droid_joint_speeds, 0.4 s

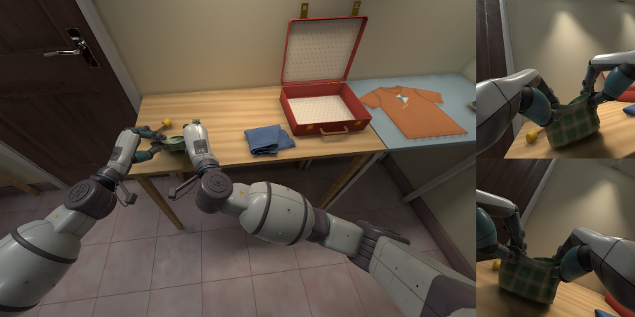R joints 53 23 -63 120 -45 -64 78, 669 101 117, 76 22 -61, 62 1 78, 0, tips 20 47 154, 31 64 156, 5 65 154. L joints 22 50 -18 122 -36 -11 98, 664 205 113, 66 -51 -55, -64 0 -77, 0, tips 21 -44 153, 30 -64 155, 4 -60 154. Torso joints 435. Base. Head -6 54. Camera 210 -8 599, 59 -6 -81, -10 -99 0

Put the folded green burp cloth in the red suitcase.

[0.20, -0.06, 0.11, 0.01, 0.49, -0.14, -0.25, 1.00, 0.000, 0.000, 0.000, 0.000, 0.000, 0.000, 0.000, 0.000, 0.000, 0.55, 0.38, -0.48, 0.02, 0.52, -0.32, 0.01, 1.00, 0.000, 0.000, 0.000, 0.000, 0.000, 0.000, 0.000, 0.000, 0.000, 0.000, 0.000, 0.000, 0.000, 0.00, 0.00]
